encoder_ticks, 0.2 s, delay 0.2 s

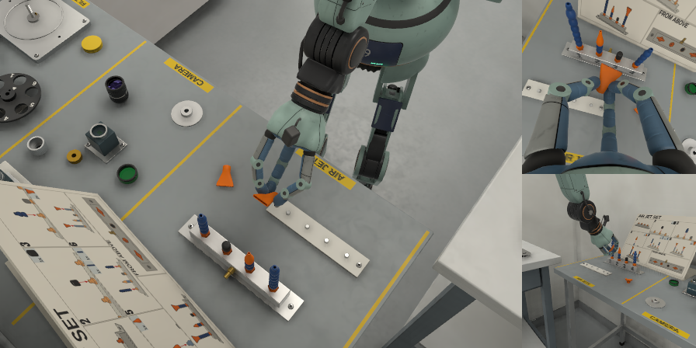R joints 4 23 125 15 -22 100, 554 -62 110, 71 -15 -69, -40 -89 -23, 8, tips 0 -23 147, 7 4 146, -5 3 146. Torso joints 289. Camera 919 58 842, -46 -17 -87, -35 94 0
2090,2309,3474,2216,1799,3190,8,0,-23,147,7,4,146,-5,3,146,289

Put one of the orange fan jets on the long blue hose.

2037,2376,3453,2252,1546,3146,0,0,-13,143,-3,-2,139,6,-4,139,289
